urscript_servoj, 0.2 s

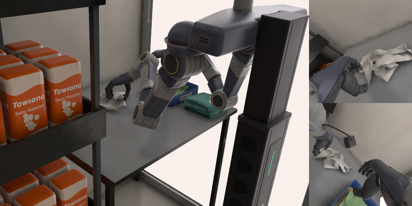R joints 1 21 4 104 24 -76 -26, 555 -151 954, 28 12 -95, 86 40 31, 49, tips 15 15 124, 21 78 126, 4 79 126, -13 79 122, -27 82 110. L joints -8 34 -34 80 -23 -95 69, 557 68 877, 10 7 -99, -82 -56 -12, 46, tips 15 -16 124, 21 -78 125, 4 -78 125, -13 -78 122, -28 -80 109. Torso joints 594. Base. Camera -556 1014 1560, 61 -66 -44, -71 -70 6
servoj([0.0188, 0.3701, 0.0734, 1.8183, 0.4119, -1.3230, -0.4502]) # right
rq_move(125) # right
set_thumb([0.015, 0.015, 0.124]) # right
set_index([0.021, 0.078, 0.126]) # right
set_middle([0.004, 0.079, 0.126]) # right
set_ring([-0.013, 0.079, 0.122]) # right
set_little([-0.027, 0.082, 0.110]) # right
servoj([-0.1352, 0.5986, -0.6000, 1.3982, -0.4082, -1.6584, 1.2035]) # left
rq_move(132) # left
set_thumb([0.015, -0.016, 0.124]) # left
set_index([0.021, -0.078, 0.125]) # left
set_middle([0.004, -0.078, 0.125]) # left
set_ring([-0.013, -0.078, 0.122]) # left
set_little([-0.028, -0.080, 0.109]) # left
set_torso([0.594])
set_base([0.000, 0.000, 0.0000])

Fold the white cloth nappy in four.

servoj([0.0191, 0.3708, 0.0736, 1.8173, 0.4123, -1.3231, -0.4505]) # right
set_ring([-0.013, 0.078, 0.122]) # right
set_little([-0.028, 0.081, 0.110]) # right
servoj([-0.1369, 0.5916, -0.6089, 1.3911, -0.4272, -1.6479, 1.2181]) # left
rq_move(131) # left
set_thumb([0.015, -0.017, 0.124]) # left
set_index([0.021, -0.077, 0.125]) # left
set_middle([0.004, -0.077, 0.125]) # left
set_base([0.000, 0.000, -0.0003])
